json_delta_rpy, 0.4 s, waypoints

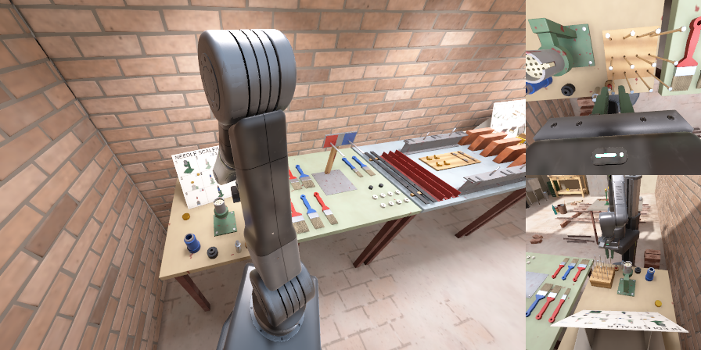R 355 163 184, 2 -1 -100, 42 -91 2, 18. Base. Camera -87 17 768, 74 14 -66, 19 -98 0

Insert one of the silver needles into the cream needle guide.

{"arm": {"position": {"x": 0.0, "y": 0.3, "z": 0.0}, "rotation": {"roll": 0.5, "pitch": 0.4, "yaw": 0.1}, "grip": 0.00}, "base": {"forward": -0.4, "left": -0.4, "turn_left": 0.0}}
